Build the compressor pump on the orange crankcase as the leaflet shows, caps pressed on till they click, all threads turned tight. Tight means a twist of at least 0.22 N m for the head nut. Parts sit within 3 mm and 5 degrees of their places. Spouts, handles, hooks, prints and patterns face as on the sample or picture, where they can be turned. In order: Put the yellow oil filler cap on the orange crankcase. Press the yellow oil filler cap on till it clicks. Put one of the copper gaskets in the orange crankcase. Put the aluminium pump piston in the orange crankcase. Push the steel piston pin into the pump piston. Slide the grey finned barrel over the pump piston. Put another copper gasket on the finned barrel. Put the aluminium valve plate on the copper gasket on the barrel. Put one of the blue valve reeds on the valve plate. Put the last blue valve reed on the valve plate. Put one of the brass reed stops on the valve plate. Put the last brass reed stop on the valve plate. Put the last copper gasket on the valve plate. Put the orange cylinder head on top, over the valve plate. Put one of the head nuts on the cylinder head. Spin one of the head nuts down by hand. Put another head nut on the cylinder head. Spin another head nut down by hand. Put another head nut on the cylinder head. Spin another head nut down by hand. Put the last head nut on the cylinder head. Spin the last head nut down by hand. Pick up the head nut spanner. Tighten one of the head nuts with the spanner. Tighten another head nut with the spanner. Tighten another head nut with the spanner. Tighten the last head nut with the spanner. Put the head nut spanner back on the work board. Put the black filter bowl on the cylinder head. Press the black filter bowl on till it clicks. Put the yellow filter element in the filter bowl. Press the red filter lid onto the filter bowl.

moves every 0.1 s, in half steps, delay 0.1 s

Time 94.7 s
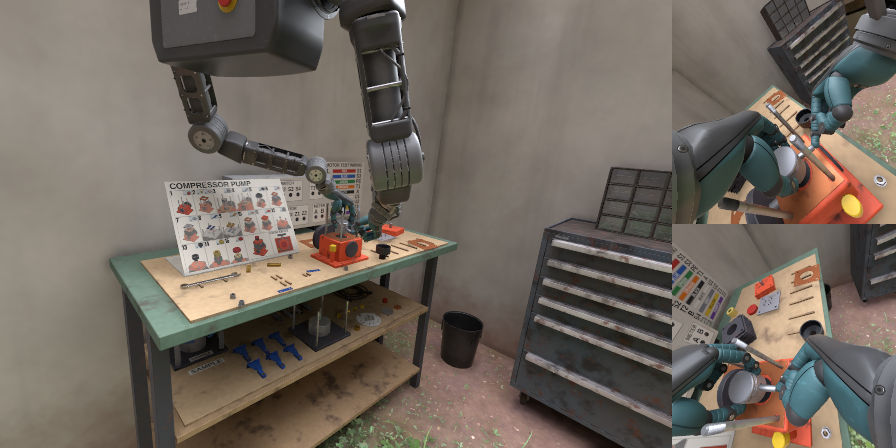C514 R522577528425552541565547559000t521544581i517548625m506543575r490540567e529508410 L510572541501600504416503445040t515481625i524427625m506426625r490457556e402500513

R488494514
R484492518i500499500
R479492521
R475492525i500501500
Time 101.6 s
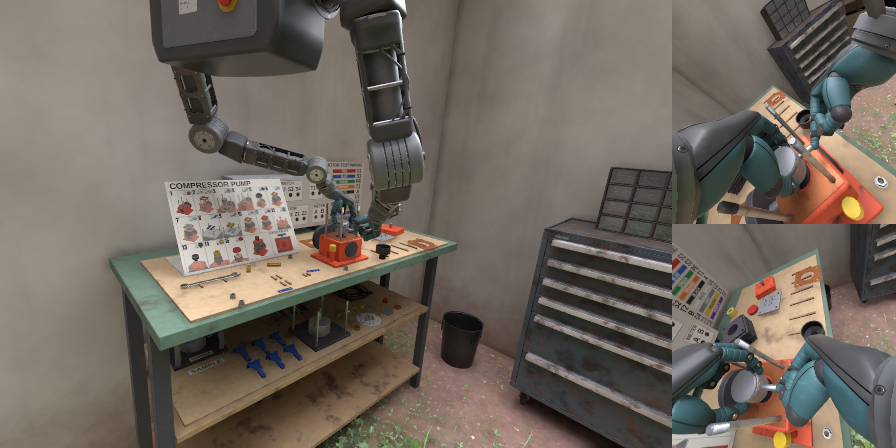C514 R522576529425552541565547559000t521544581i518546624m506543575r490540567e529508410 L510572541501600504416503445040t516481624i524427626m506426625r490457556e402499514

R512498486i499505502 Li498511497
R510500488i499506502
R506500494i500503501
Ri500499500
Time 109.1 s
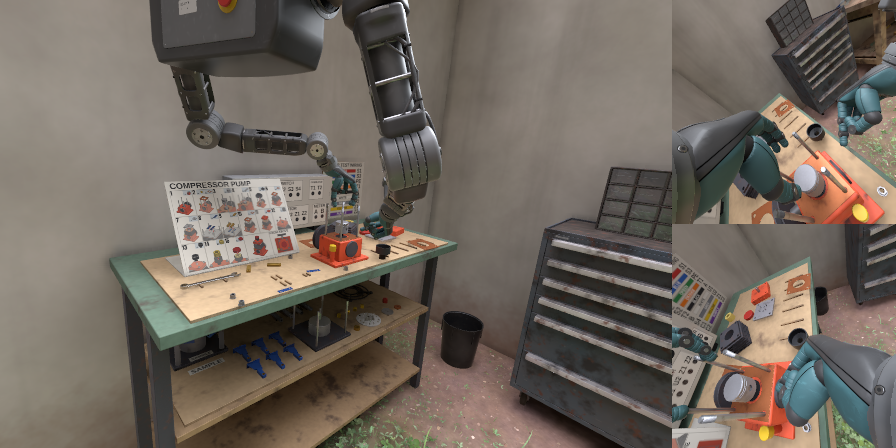C514 R529572520425551542565547560000t521544581i517547624m506543575r490540567e534506401 L510551541501600504417503445058t515490625i523417625m506417626r490460566e398496518

L500474500
hold
L500496500
hold
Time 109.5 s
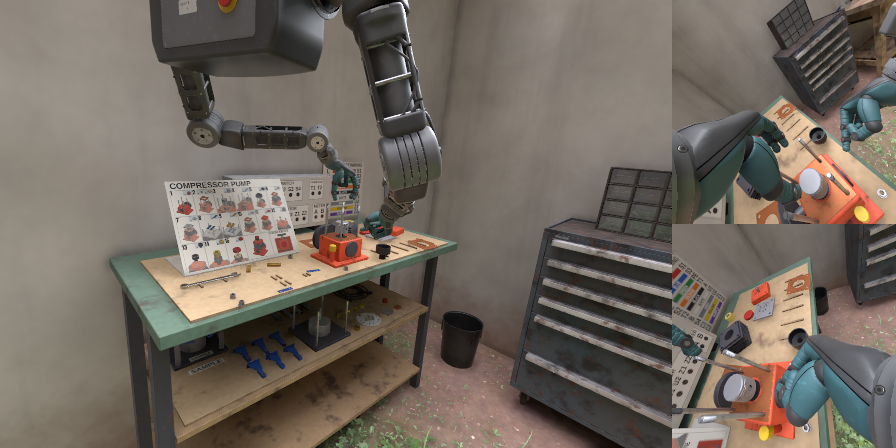C514 R529572520425551542565547560000t521544581i517547624m506543575r490540567e534506401 L510546541501600504417503445058t515490625i523417625m506417626r490460566e398495520

hold
L490492500498496500500
L478480501498488500500
L456460503500478500500
L438444504500470502500
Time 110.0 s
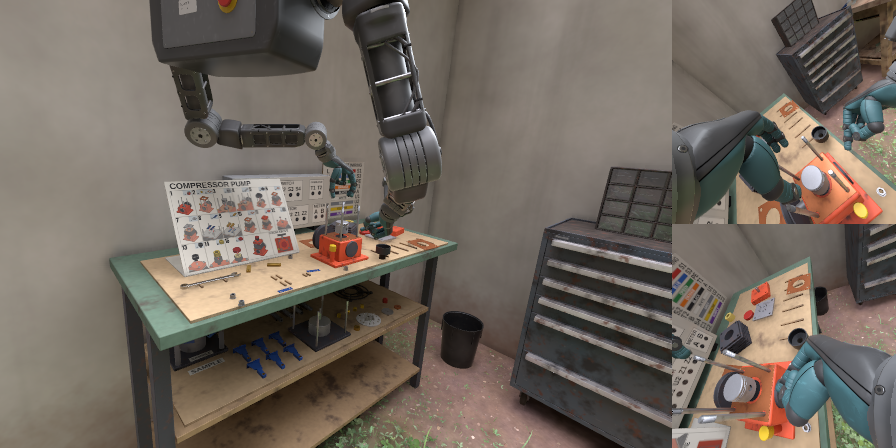C514 R529572520425551542565547560000t521544581i517547624m506543575r490540567e534506401 L506542541501600503421503438058t515490625i523417625m506417626r490460566e394496519

L424434504498464502500
L420430504498462502500e450490497
L416430504498460502500e452490499
L414430504498460502500e454490497
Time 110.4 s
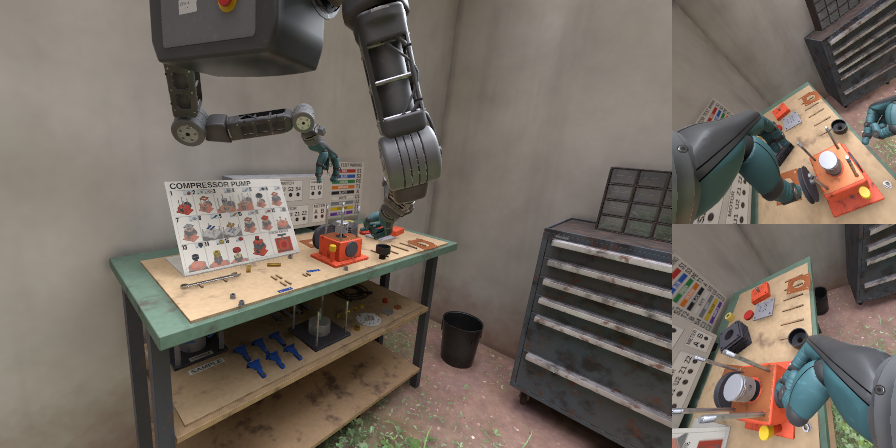C514 R529572520425551542565547560000t521544581i517547624m506543575r490540567e534506401 L492530542500600502437502422058t515490625i523417625m506417626r490460566e387495518

L414434502498458500500e456492493
L412436502498458500500
L410442502498458502500
L414446502498460502500
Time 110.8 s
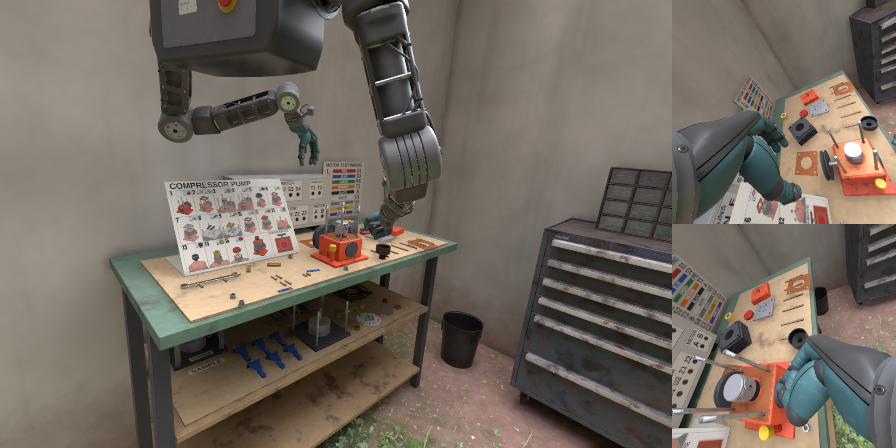C514 R529572520425551542565547560000t521544581i517547624m506543575r490540567e534506401 L472515542500600501466501406058t515490625i523417625m506417626r490460566e375492516

L432460500498466502500
L454474501498476502500
L478488499500488502500
hold
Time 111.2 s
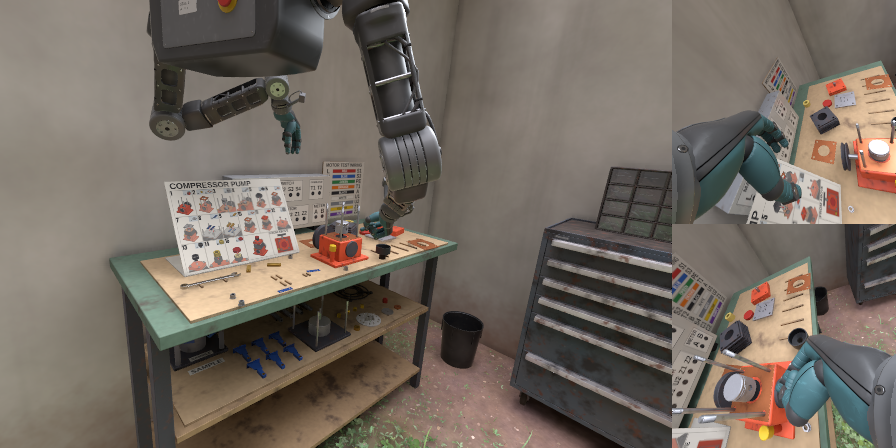C514 R529572520425551542565547560000t521544581i517547624m506543575r490540567e534506401 L461509542500600500483500402058t515490625i523417625m506417626r490460566e371491515

L500500500
hold
hold
Rt499500508i498514503m500501504r500500501
Rt497487531i497542503m498513523r500499512
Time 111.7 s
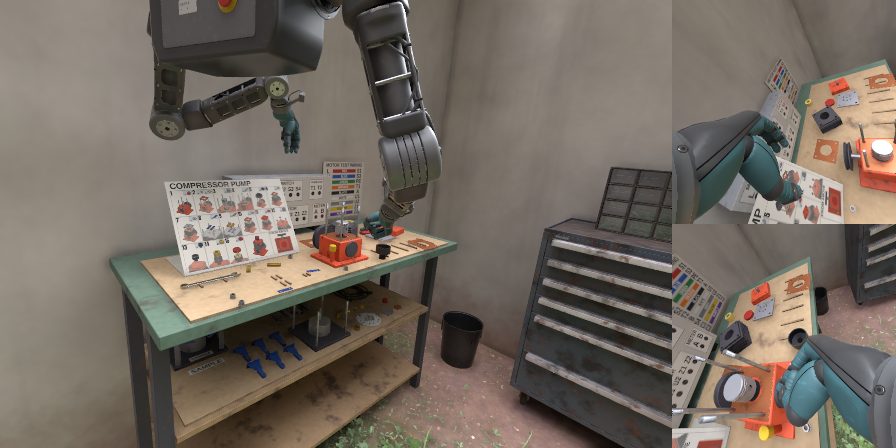C514 R529572520425551542565547560000t521544581i517547624m506543575r490540567e534506401 L461509542499600501483500401058t515490625i523417625m506417626r490460566e371491515

Rt496460541i500567492m497546539r497523540
Rt496431523i503566483m498577529r496562546
Rt496433497i506541481m500573508r495589521
Ri505520486r500568497
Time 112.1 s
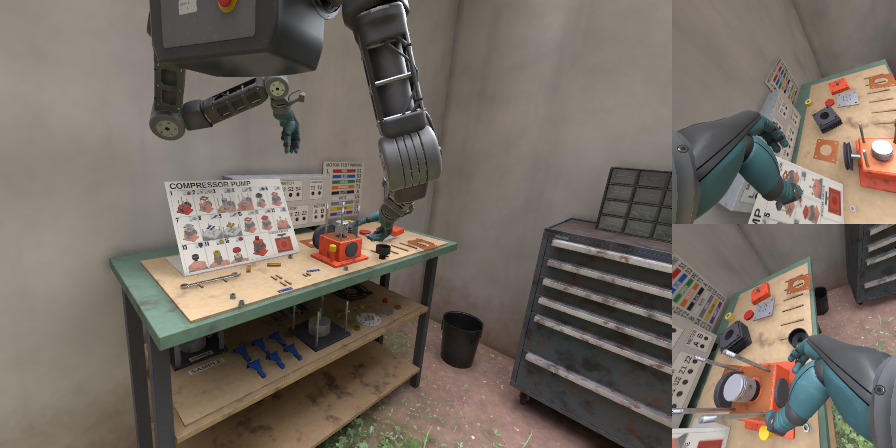C514 R529572520425551542565547560096t516492622i517617617m503603616r486579615e534506401 L461509542499600500483500401058t515490625i523417625m506417626r490460566e371491515

Rt500483488
Rr502509494
Rt501497497m500501499r501503498
R500492500t500507507i500489510m500488510r500489509
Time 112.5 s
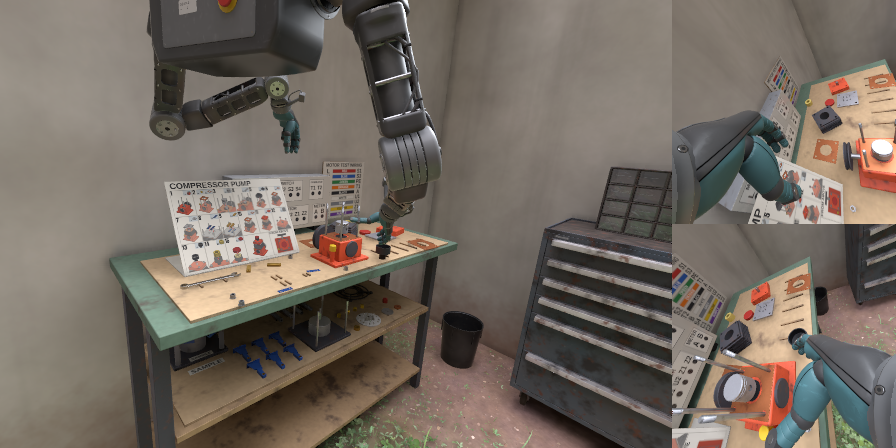C514 R529572520425551542565547560096t515464607i521629607m504630609r487630605e534506401 L461509542499600500483500401058t515490625i523417625m506417626r490460566e371491515

R500478500t500512510m500488510
R500450500t500511508i500487509m500488509r500488509
R500420500t500509505i500493504m500494504r500496503
R502398500t500500501m500499500r500497502
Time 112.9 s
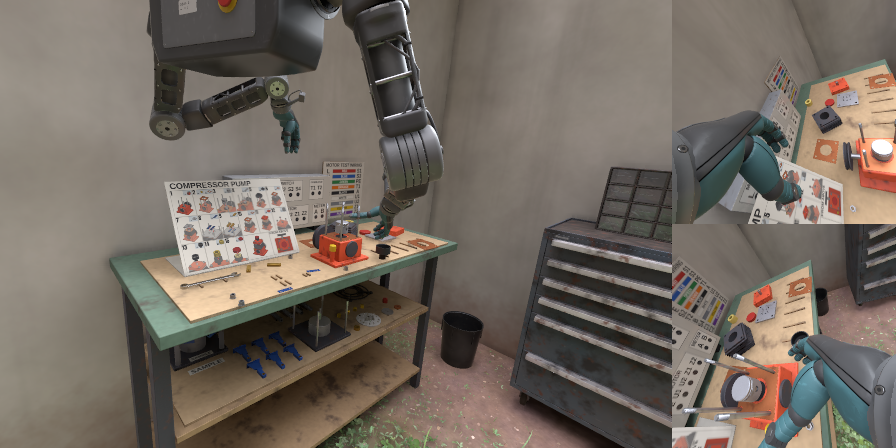C514 R529562520425551542565547559096t515476617i521616618m504617619r487617615e535505398 L461509542499600500483500401058t515490625i523417625m506417626r490460566e371491515

R500388500t500494496m500499501
R500384500t500497497r500499501
R500384500t500501500e526488491
R500392500t500504502
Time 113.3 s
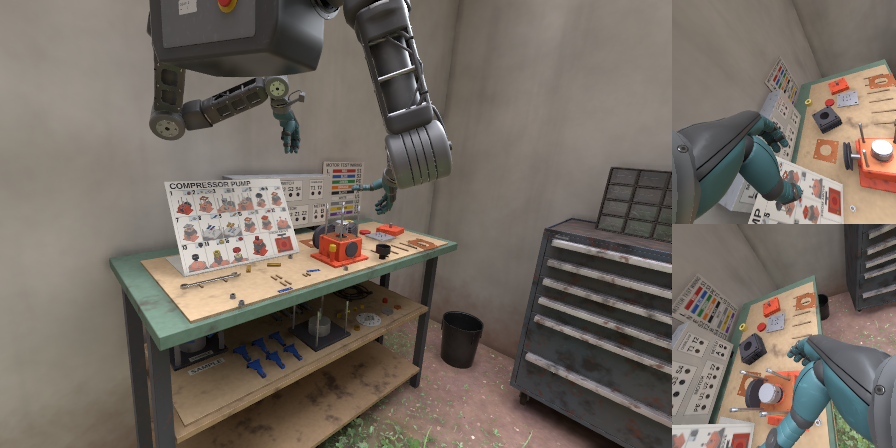C514 R530542520425551542566547559096t515473615i521615619m504616620r487616616e537504395 L461509542499600500483500401058t515490625i523417625m506417626r490460566e371491515

R500400502t500504503
R498422500t500503501i500498501m500498500
R500446500t500499500i500500501m500499500
R500472500t500501501i500501500
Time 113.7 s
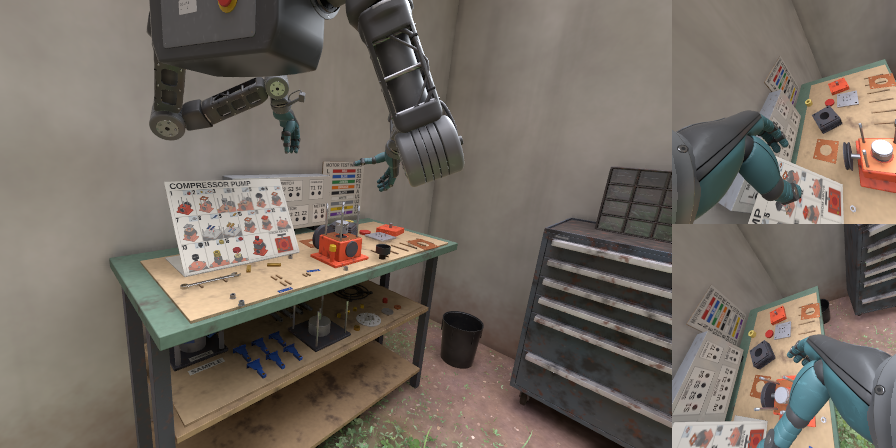C514 R530523521425551542566547559096t515478617i521614619m504614620r487616616e542502395 L461509542499600500483500401058t515490625i523417625m506417626r490460566e371491515

Rt501501501m500501500
R500498500t500502501
Rt500501500
hold
B501499502
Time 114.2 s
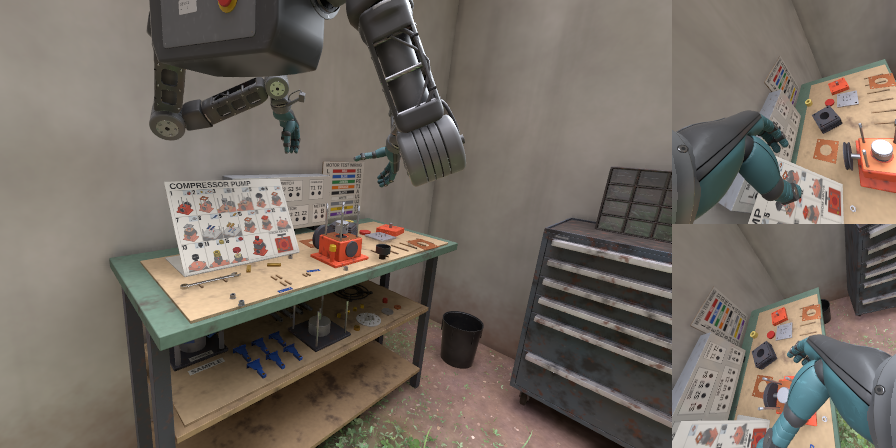C514 R530521521425551542565547559096t515479618i521615619m504615620r487616616e542502396 L461509542499600500483500401058t515490625i523417625m506417626r490460566e371491515

B504498507
B509497515
B515496524
B520494532
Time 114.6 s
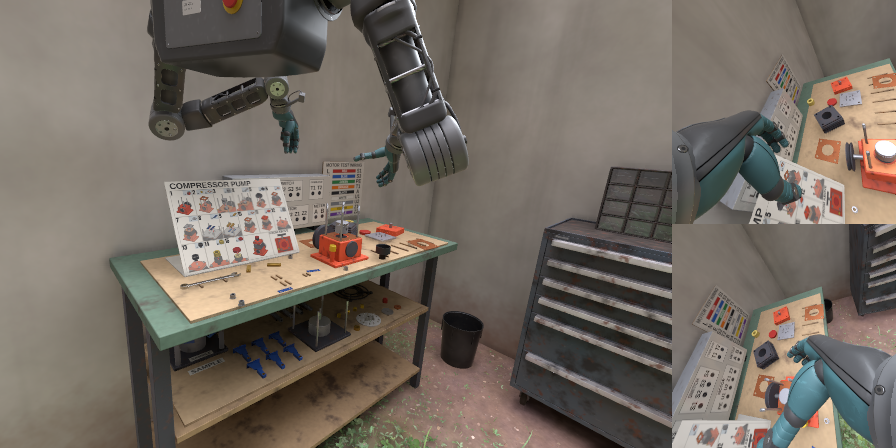C514 R529521524424551540564547561096t515479618i521615619m504615620r487616616e544502398 L460509544499600500486500401058t515490625i523417625m506417626r490460566e371491515

B525491540
B530488548
B535486555
L500500502500498500500 B539483561
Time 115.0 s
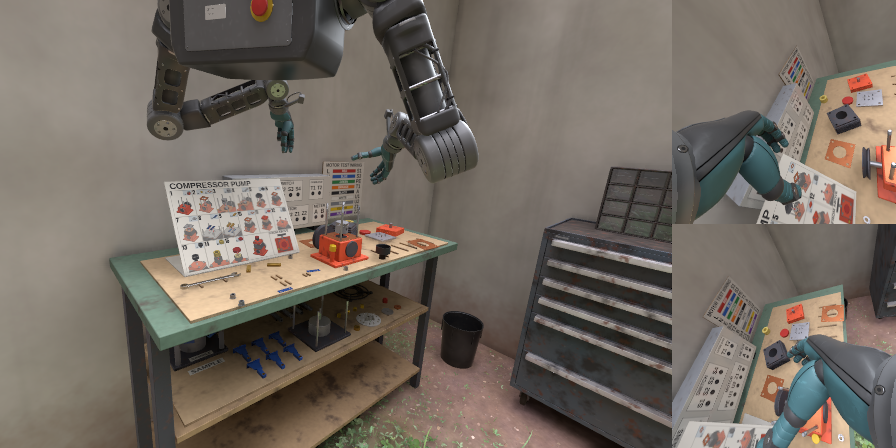C514 R526521540420551531556547568096t515479618i521615619m504615620r487616616e555502416 L455509552499600500497500400058t515490625i523417625m506417626r490460566e370491512

Ri500499500 B542479567
B545474572
B548470577
B550465581
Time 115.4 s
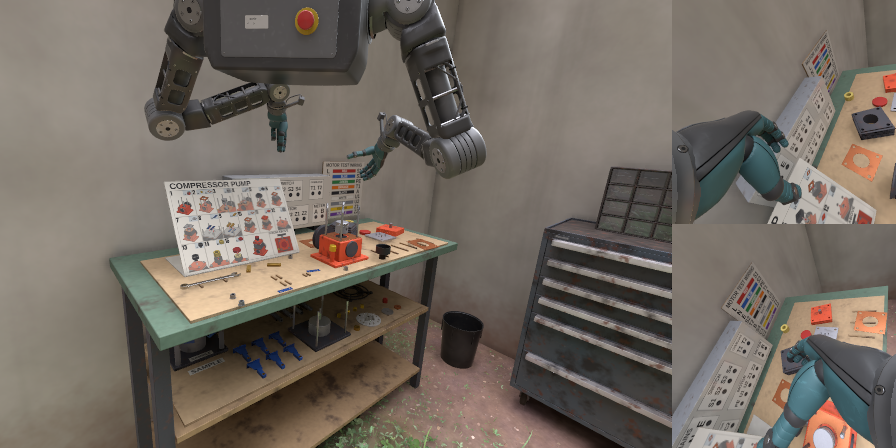C514 R520521568415551512539547579096t515479618i521614619m504615620r487616616e576502456 L448509563500600500520500402058t515490625i523417625m506417626r490460566e374491505

B550461584
B549456586
B547452588
B545449589
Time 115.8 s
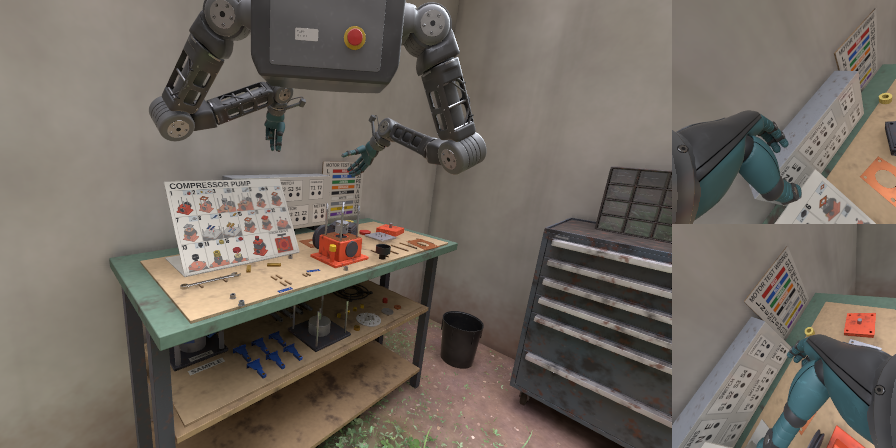C514 R512521590414551494522547586096t515479618i521614619m504615620r487616616e589502487 L443509571500600500541500409058t515490625i523417625m506417626r490460566e381491499

B542447589
B538445588
B533444586
B528444584
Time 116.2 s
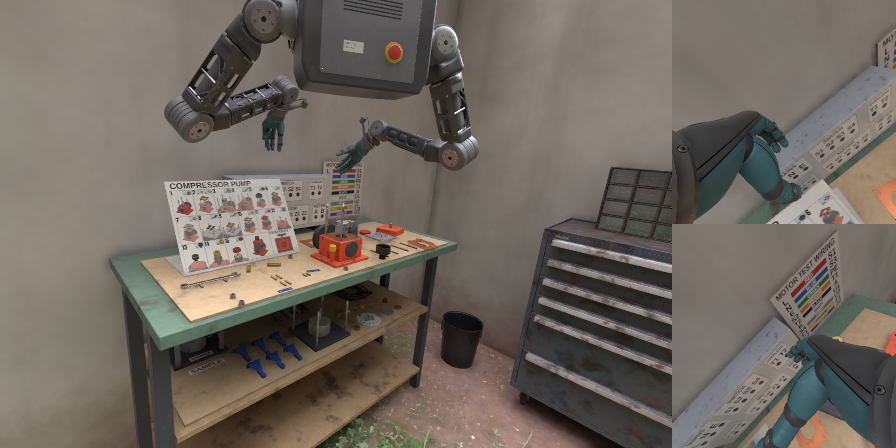C514 R503521610419551473500547588096t515479618i521614619m504615620r487616616e603502530 L441509574500600500562500422058t515490625i523417625m506417626r490460566e398491490

B523446581
B518449576
B514453571
B511457566
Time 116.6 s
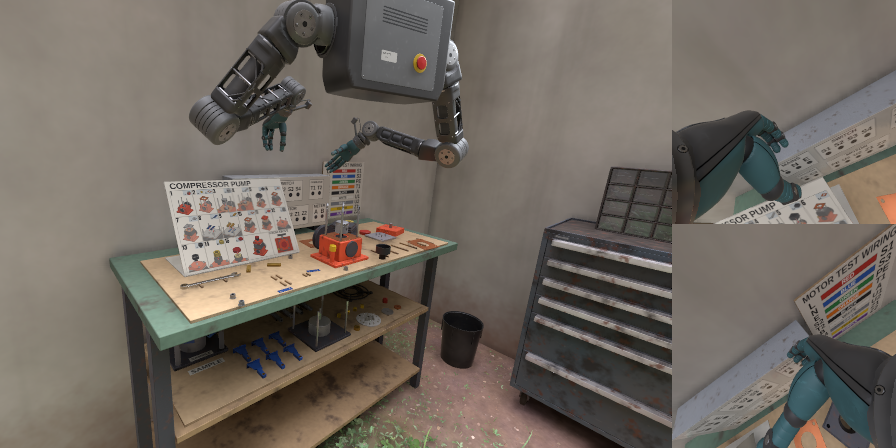C514 R494521620427551455480547586096t515479618i521614619m504615620r487616616e609502566 L442509571500600500578500438058t515490625i523417625m506417626r490460566e419491480

B508461561
B505465554
B502470546
B501476538
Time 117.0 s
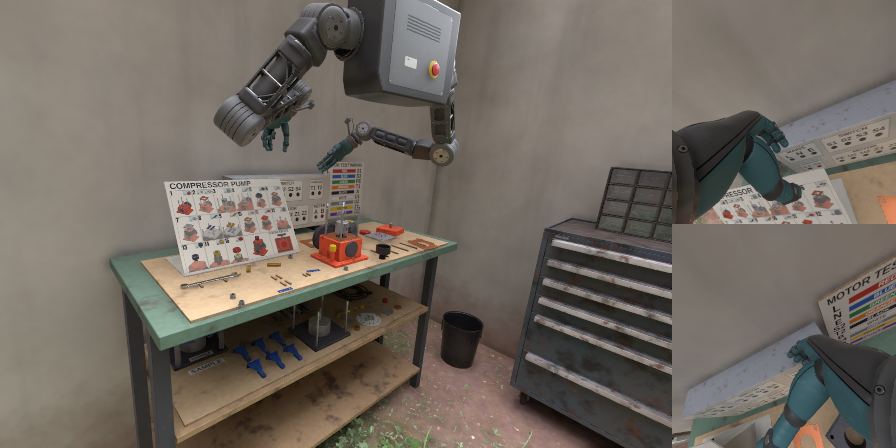C514 R488521623435551443466547581096t515479618i521614619m504615620r487616616e610502591 L444509566500600500587500452058t515490625i523417625m506417626r490460566e438491472

B501482531
B500487523
B500491514
B500496506
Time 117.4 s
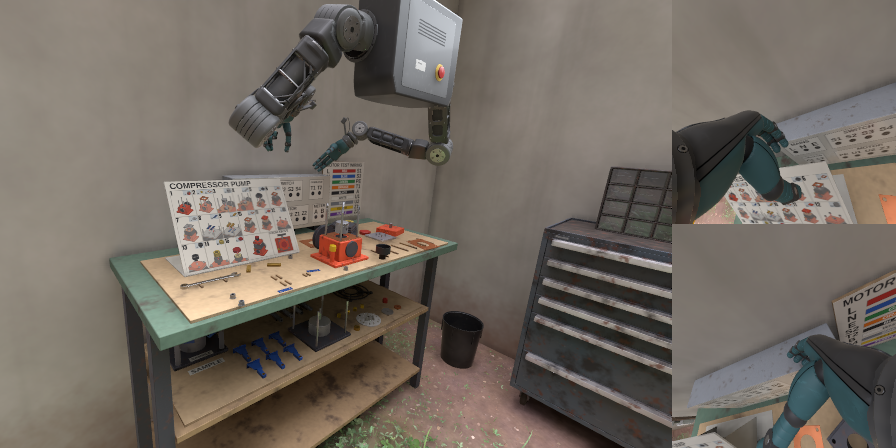C514 R485521623440551438459547578096t515479618i521614619m504615620r487616616e609502602 L446509562500600500591500459058t515490625i523417625m506417626r490460566e449491468

hold
hold
hold
hold
